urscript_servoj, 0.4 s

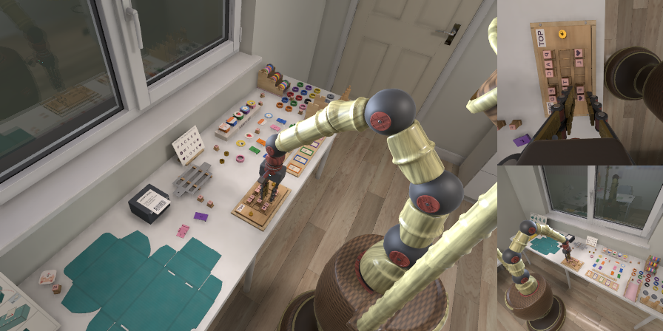R joints -8 8 33 100 0 39 80, 526 73 103, -1 0 -100, -95 -32 1, 22. Torso joints 123. Base. Camera 21 688 1085, 50 -48 -72, -64 -77 7
servoj([-0.1450, 0.1373, 0.5833, 1.7507, -0.0010, 0.6747, 1.3910])
rq_move(212)
set_torso([0.123])
set_base([0.000, 0.000, 0.0000])

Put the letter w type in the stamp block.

servoj([-0.1473, 0.1398, 0.5831, 1.7484, -0.0026, 0.6757, 1.3944])
set_base([0.006, 0.023, 0.0000])
